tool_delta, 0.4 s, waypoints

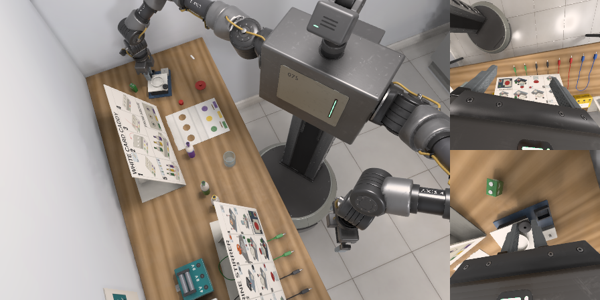R -431 1269 978, 0 100 0, 5 0 100, 26. L 264 1011 206, 0 100 0, -2 0 -100, 110. Base. Camera 1338, -5 91 42, 100 6 0

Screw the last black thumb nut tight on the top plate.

R499500499500500524487 L500500500 B500500500
